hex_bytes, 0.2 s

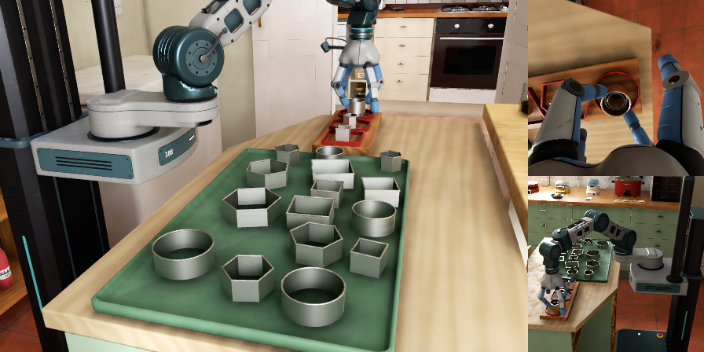R 243 313 1295, -2 100 0, 96 1 30, 45, tips 0 -33 157, 97 0 155, 0 32 157, -97 0 155. Base. Camera 383, -1 38 93, 100 3 0

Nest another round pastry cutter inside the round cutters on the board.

800804870800800800CF1800800800800800800800800800800800800800800800
